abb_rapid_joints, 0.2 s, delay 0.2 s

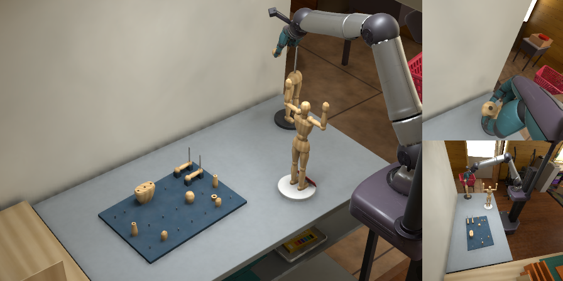R joints 7 38 -1 71 -20 32 64, 746 -105 359, 29 24 -93, 63 -77 0, 16, tips 15 25 124, 15 67 125, 6 45 63, -10 42 56, -22 42 51. Torso joints 689. Base. Camera -703 1328 1517, 62 -49 -61, -62 -79 0
MoveAbsJ [7.3,38.1,-1.0,70.8,-20.0,31.8,63.7], vmax, fine, tool0;
g_MoveTo 16.0;
Set_thumb [15.2,24.8,123.9];
Set_index [15.1,67.2,125.2];
Set_middle [6.4,44.5,62.7];
Set_ring [-9.9,42.2,55.9];
Set_little [-21.9,41.9,50.6];
Set_torso [689.1];
Set_base [0.0,0.0,0.0];

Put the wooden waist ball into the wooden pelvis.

MoveAbsJ [21.6,43.6,6.4,60.8,-13.8,33.9,47.4], vmax, fine, tool0;
g_MoveTo 0.9;
Set_thumb [16.1,38.5,120.7];
Set_index [17.4,54.4,121.1];
Set_middle [6.4,44.6,62.6];
Set_ring [-10.0,42.4,55.8];
Set_little [-21.6,41.9,50.5];
Set_base [0.2,0.0,0.0];
